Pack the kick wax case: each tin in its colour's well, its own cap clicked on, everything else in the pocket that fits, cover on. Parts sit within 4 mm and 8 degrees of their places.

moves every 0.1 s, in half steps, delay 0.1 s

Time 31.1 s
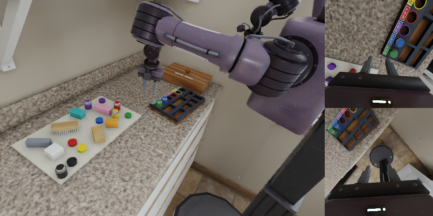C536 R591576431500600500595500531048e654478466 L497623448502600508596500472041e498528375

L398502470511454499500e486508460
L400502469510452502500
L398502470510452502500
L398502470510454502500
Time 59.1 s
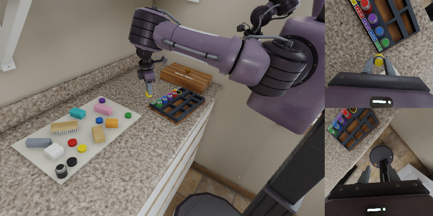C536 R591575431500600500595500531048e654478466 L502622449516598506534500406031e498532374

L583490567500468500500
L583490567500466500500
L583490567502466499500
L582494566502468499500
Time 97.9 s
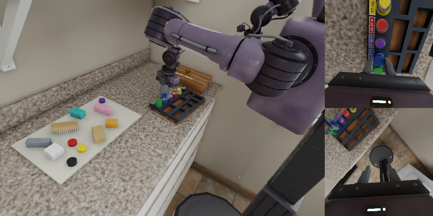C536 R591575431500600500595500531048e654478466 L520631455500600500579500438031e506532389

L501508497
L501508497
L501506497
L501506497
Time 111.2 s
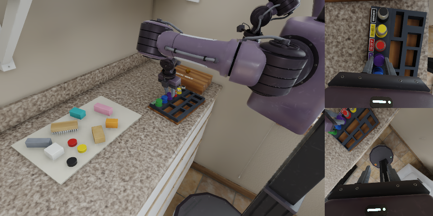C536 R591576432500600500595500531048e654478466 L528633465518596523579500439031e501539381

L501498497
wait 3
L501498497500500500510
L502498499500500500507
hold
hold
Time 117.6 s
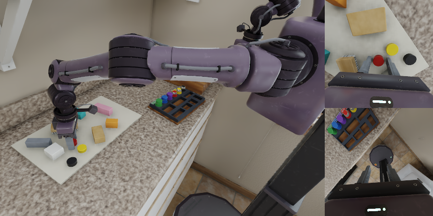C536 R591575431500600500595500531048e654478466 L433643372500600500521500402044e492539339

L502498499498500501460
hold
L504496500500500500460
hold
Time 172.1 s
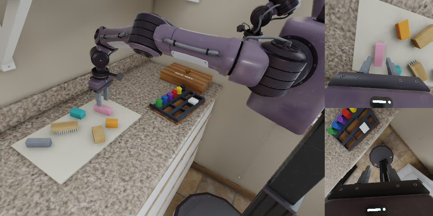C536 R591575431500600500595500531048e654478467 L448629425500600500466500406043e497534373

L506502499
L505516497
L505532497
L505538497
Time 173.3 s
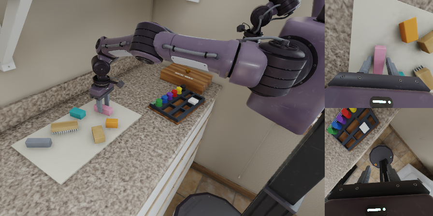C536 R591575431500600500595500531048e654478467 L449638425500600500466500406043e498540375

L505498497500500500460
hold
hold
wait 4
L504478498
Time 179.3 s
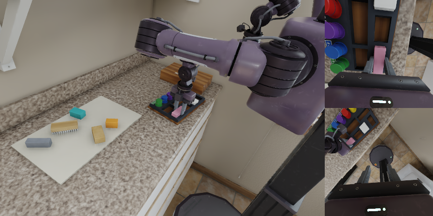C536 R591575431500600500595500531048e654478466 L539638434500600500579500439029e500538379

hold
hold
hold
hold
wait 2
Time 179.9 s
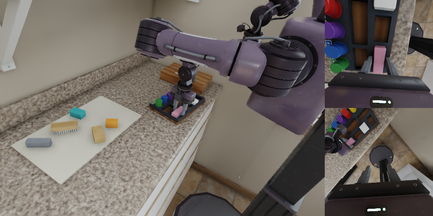C536 R591575431500600500595500531048e654478466 L539638434500600500579500439039e500538379

hold
hold
hold
L501480497
L497458495
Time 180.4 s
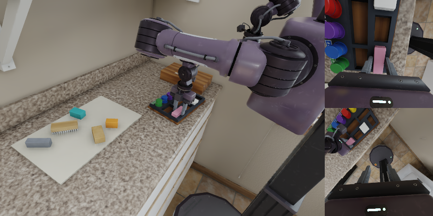C536 R591575431500600500595500531048e654478466 L538638434500600500579500439036e500538379

L472446481500494500500
L442446463500486500503e476460441
L420464451500474500500e474466425
Re496500502 L410484445500466500505e475486418
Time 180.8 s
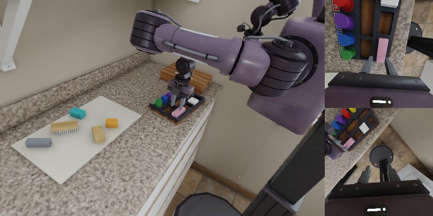C536 R591576432500600500595500531048e655478466 L532628430500600500582500443036e497531371

L407494443500462500500e481496415
L407500443500462500500
L409500444500464500500
L410498445500464500505
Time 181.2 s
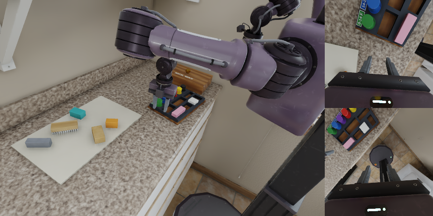C536 R591576431500600500595500531048e655479466 L511626418500600500595500468041e492530352

L409498446498462501500
L409498444498462501500e503500449
L409500444501462502500e504498453
L409500446501462502504
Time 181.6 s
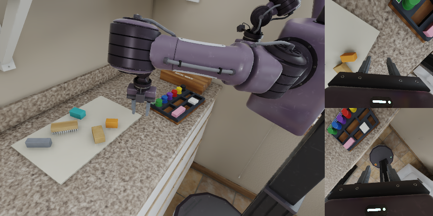C536 R591575431500600500595500531048e655478466 L490626405501600500600499497046e492531337

L409500446498462501500
L410498445498464501500
L411498447501464502500
L415504450501466502500
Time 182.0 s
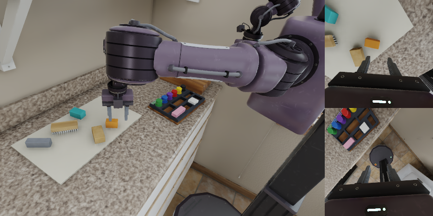C536 R591576431500600500595500531048e654478467 L469626393501600500597500525050e493532328

L439512462501476502500
L465516476498488501503
L485510490498496501500
L497502499
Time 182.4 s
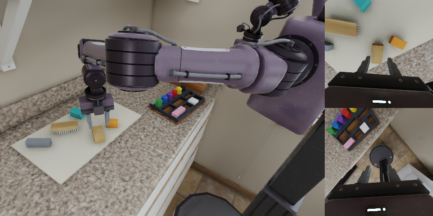C536 R591575431500600500595500531048e654478467 L454629384501600500590500543050e493533327

L503498501
hold
hold
hold
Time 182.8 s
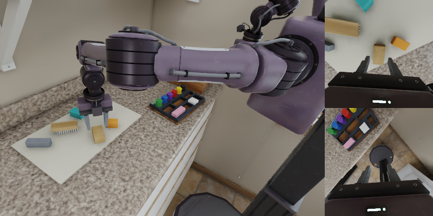C536 R591575431500600500595500531048e654478467 L453629384500600500590500543053e493534328

hold
hold
hold
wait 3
L504496500
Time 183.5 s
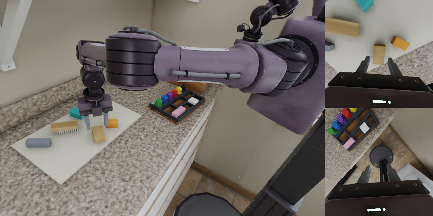C536 R591575431500600500595500531048e654478467 L453629384500600500590500543053e493534328

hold
hold
hold
L504518500
L504536500
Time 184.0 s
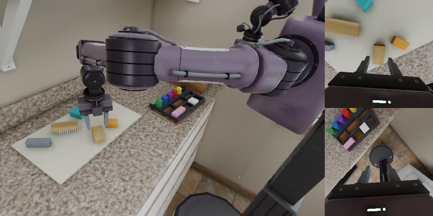C536 R591575431500600500595500531048e654478467 L454630385500600500590500543053e493534328

L504540498e495508516
L502534499
L503516501
hold
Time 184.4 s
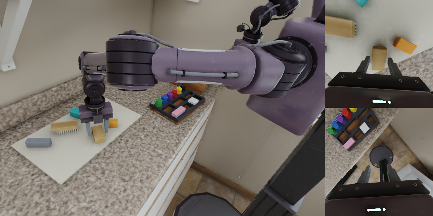C536 R591575431500600500595500531048e655478467 L454638384500600500590500543053e493536330

hold
L504498498500500500460
L502498499500500500460
L503498501500500500460
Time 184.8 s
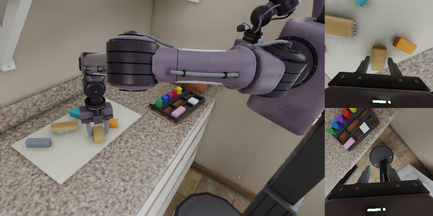C536 R591575431500600500595500531048e655478467 L454638384500600500590500543053e493536330

hold
L504498500501500502460
L504498498501500502490
L502498499500500500490
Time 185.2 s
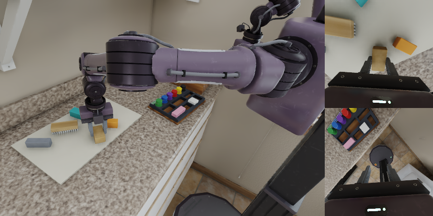C536 R591575431500600500595500531048e655478467 L454638384500600500590500543039e493536330

L503498501500500500490
hold
hold
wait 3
L504478498
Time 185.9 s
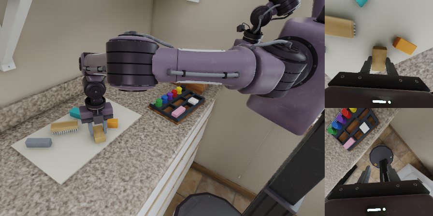C536 R591575431500600500595500531048e655478467 L454638385500600500590500543039e493536330

L504456500
L514436509500504500500
L528426519500510500500
L552440538500522500500
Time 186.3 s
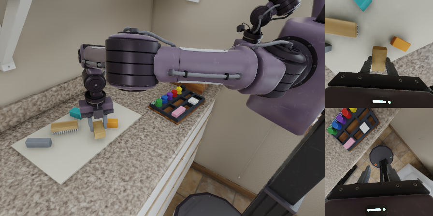C536 R591575431500600500595500531048e655478467 L455630385500600500591500542039e493534327

L573462552499530498500e496484522
L581482559497534499500e493484535
L583494563500536500500e494490539
L582500561500536500500e494496544
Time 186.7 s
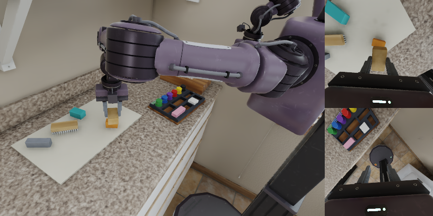C536 R591575431500600500595500531048e654478467 L469621396500600500597500522039e493530330

L581500559500536500500e494498548
L582500561502536499500e496496556
L584502562502536499500e498494560
L583502560500536500500
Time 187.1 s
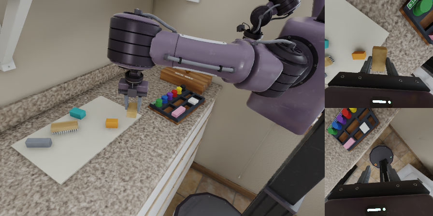C536 R591575431500600500595500531048e654478467 L486621410500600500600500494039e492529340

L582500561500536500500e505490574
L582500561500536500500e511478582
L582500561500536500500e516482582
L582502561500536500500e518494578
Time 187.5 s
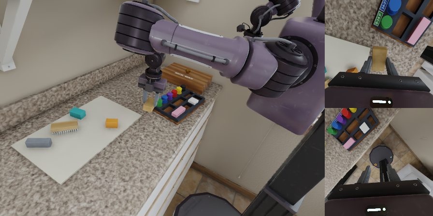C536 R591575431500600500595500531048e654478467 L504622423500600500594500467039e493526356

L578506558500534500500e524502580
L573520554500530500500e524512576
L565534547502524499500e528518571
L540538529502514499500e520522546
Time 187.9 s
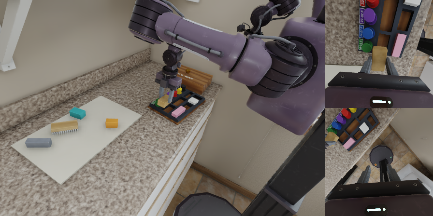C536 R591575431500600500595500531048e654478467 L521625437499600499582500443039e498526373

L515534510
L503520501
hold
hold
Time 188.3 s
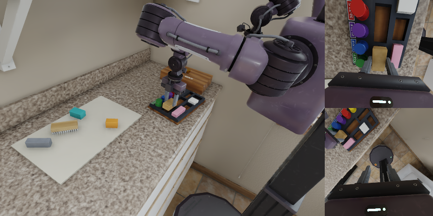C536 R591575432500600500595500531048e654478467 L527632441500600500579500438039e501530380

hold
hold
hold
hold
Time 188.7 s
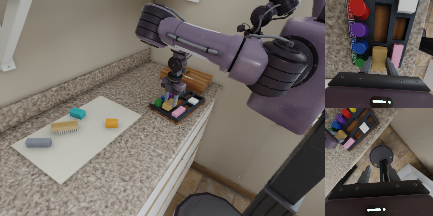C536 R591575431500600500595500531048e654478467 L527632441500600500579500438039e501530380

L501500497
L498500496
hold
hold
hold
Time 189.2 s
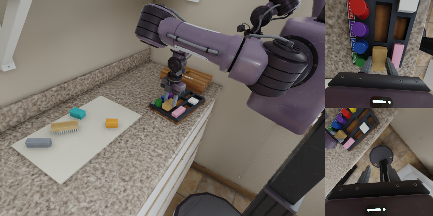C536 R591575431500600500595500531048e654478467 L526632441500600500579500438039e500530380

L504502498
L502506499
L501508497
L501508497
L501508497
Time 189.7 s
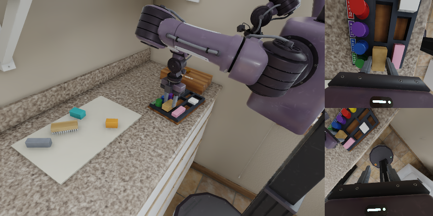C536 R591575431500600500595500531048e654478467 L526633441500600500579500438039e501531380

L501508497
L502508499
L502508499
L501508497
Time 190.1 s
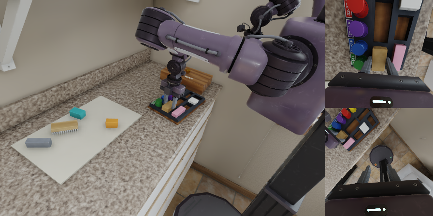C536 R591575431500600500595500531048e654478467 L526636441500600500579500438039e501532380

L501508497
L502508499
L502508499
hold
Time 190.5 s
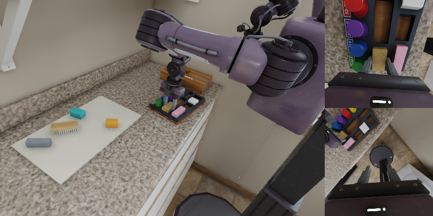C536 R591575431500600500595500531048e654478467 L526638441500600500579500438039e501533381

L501500497
hold
L501500497
hold
L501500497500500500510
L501500497500500500506
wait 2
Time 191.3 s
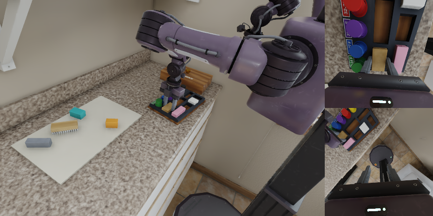C536 R591575432500600500595500531048e654478467 L526638441500600500579500438039e501534381

hold
hold
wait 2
L502478499
L499454498
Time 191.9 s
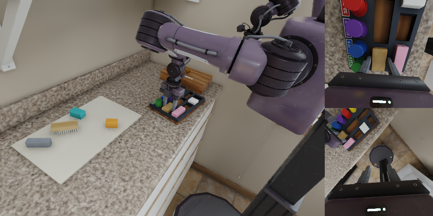C536 R591575431500600500595500531048e654478467 L526639441500600500579500438045e501534381

L480434492498506501500
L458428484496514502500e494448476
L429446476496524505500
L406472472494532505500
